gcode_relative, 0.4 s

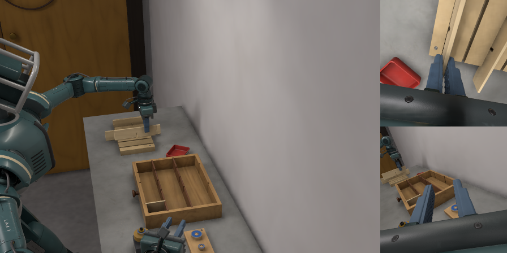R 542 -334 208, 42 91 0, 91 -42 0, 30. L 475 429 101, 0 0 -100, -16 99 0, 5. Base. Camera 477 -1400 1096, 9 87 -48, 99 -11 -1

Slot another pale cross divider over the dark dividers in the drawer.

T2 G91 G1 X11.3 Y-54.6 Z30.6 A-0.1 B-0.2 C-13.7 S0.3
